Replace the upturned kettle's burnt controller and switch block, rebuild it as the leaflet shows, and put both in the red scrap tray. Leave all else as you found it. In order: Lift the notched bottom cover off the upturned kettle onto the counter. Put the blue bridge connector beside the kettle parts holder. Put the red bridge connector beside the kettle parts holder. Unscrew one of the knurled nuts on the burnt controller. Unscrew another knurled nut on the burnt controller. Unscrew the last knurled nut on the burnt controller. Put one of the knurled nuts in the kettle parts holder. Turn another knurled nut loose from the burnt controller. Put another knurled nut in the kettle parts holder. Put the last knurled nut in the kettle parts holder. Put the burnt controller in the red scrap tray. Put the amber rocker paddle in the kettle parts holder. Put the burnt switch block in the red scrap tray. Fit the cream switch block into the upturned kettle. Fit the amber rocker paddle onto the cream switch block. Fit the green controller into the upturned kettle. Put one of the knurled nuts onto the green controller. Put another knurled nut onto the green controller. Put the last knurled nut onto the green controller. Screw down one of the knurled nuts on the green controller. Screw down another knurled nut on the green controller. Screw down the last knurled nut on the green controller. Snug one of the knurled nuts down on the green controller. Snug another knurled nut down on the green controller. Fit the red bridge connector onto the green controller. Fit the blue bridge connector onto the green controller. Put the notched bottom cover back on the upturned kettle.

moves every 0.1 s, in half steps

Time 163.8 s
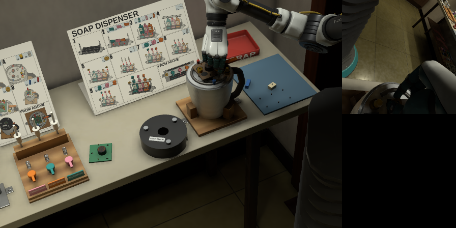C544 R510785592494600502494501400000t521536623i516558624m507545562r489543556l478542551e582756592

R493496496501504501500t500499500i500501500
R494490497499534504500t499497500i499503500
R499486499499568507500t499496500i499505500
R503488497501588507500
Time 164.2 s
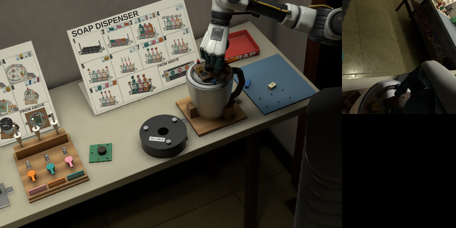C544 R509784592492600504464501407007t521532624i515563625m507545562r489543556l478542551e591754596

R503492494503592508500t499499500
R501496493506592508500
R500496492506592508500t497498500m500499505r500498504l501498503
R496496490507590507500t496497500i500501500m500499506r500499503l500499503
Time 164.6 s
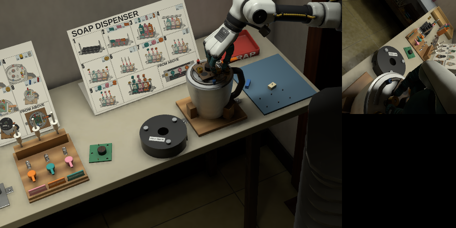C544 R510784592493599513416501446008t519530624i516564625m507544565r490542558l478541553e609749601

R494498492509590506500t496497501r500498507l501498505
R494498494509588503500t497498501i500501501m499500503r500500504l500499503
R496498496509582503500t498501501m499500507r500499506l501499505
R497502497506560500500t499506500i500497500
